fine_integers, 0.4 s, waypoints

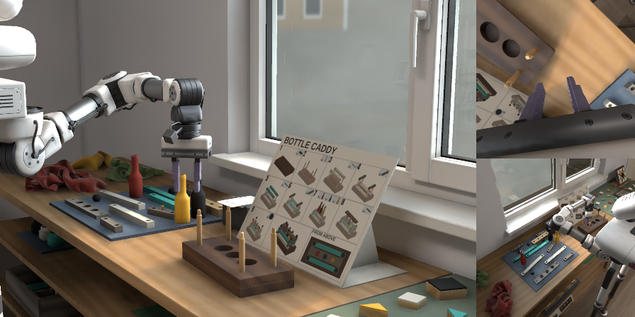R 566 -242 169, -1 0 -100, -74 67 1, 37. Base. Camera -245 -1674 538, 55 82 -18, 83 -56 0
56554,-24187,16920,12683,-28692,-68,3660,0,0,0

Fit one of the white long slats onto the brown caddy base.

57315,-9731,13194,17545,-25961,-36,3660,-7,0,-2
